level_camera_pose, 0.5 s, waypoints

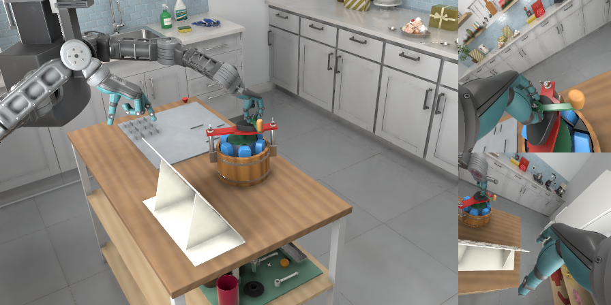R -294 541 1111, 0 100 0, 100 0 9, 72, tips 15 -12 123, 16 105 124, 7 44 75, -10 40 66. L 48 790 1581, 2 100 -1, -77 1 -64, 26, tips 15 -25 125, 24 -66 125, 6 -66 125, -10 -41 66. Base. Camera 1035, -3 51 86, 100 6 0
R427635528500600500600500509072t500500500i500500500m500500500r500500500 L512697645502600499423501436026t500500500i500500500m500500500r500500500 B500500500

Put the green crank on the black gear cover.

R427635528500600500600500509071r500500499 L512697645502600499423501436020t500502500i500508500m500508500
